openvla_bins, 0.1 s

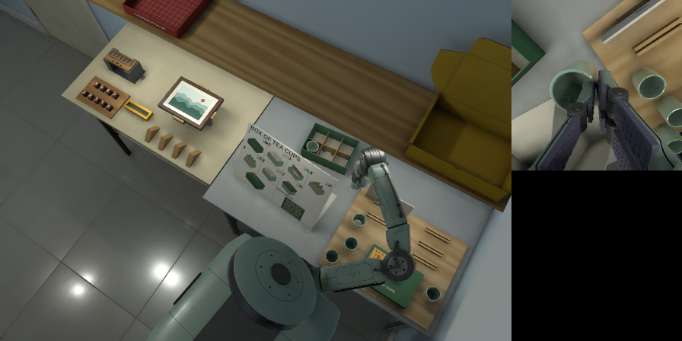R 407 51 1675, 6 40 91, 37 84 -39, 3. Base. Camera 1763, -7 -39 -92

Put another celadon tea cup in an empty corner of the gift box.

119 113 135 129 129 130 0 128 128 128
